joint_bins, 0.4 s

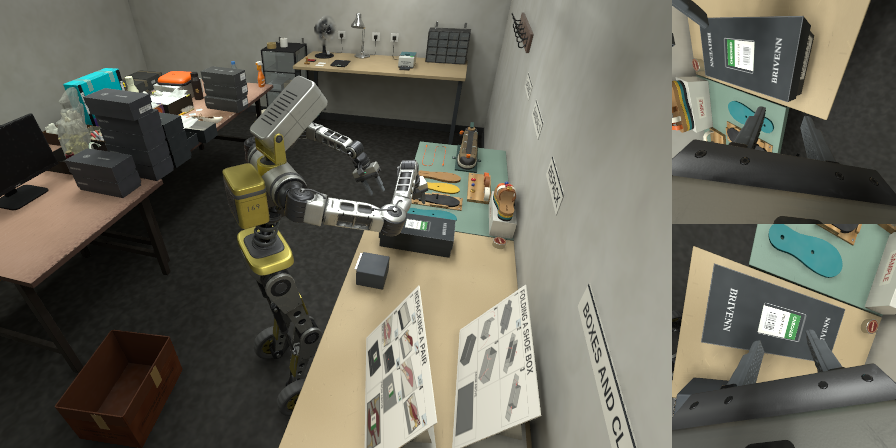R joints 77 33 -72 83 -112 81 -29, 580 -142 216, 33 12 -94, 92 -24 30, 60. L joints 88 35 -95 100 -103 56 -69, 512 47 197, 33 -37 -87, -58 64 -49, 51. Torso joints 470. Base. Camera -328 -1241 1141, 36 72 -59, 89 -45 -1

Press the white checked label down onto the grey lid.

135 131 128 137 126 139 134 139 142 131 123 134 129 161 134 117 128 128 128 128
